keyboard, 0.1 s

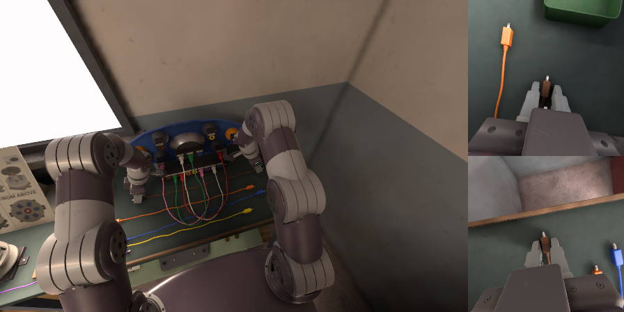R 113 672 523, 33 94 9, 29 -1 -96, 19. L -394 673 371, -34 94 -10, -29 0 96, 25. Base. Camera 693, 0 75 66, 100 0 0

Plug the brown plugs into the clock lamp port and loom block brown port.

R> x18 L> f1 x20
